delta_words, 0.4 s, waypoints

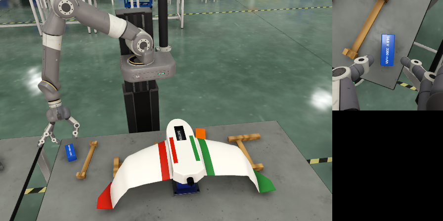R -535 880 973, 16 93 -34, -90 0 -43, 60, tips 0 -43 176, 30 123 158, 0 40 178, -30 123 159. Base. Camera 981, -1 59 81, 100 2 0

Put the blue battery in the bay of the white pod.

R right 2 down 14 near 5 ccw 1 tipleft 1 open 1t500501500i500503498m500500500r500502498 B500500500
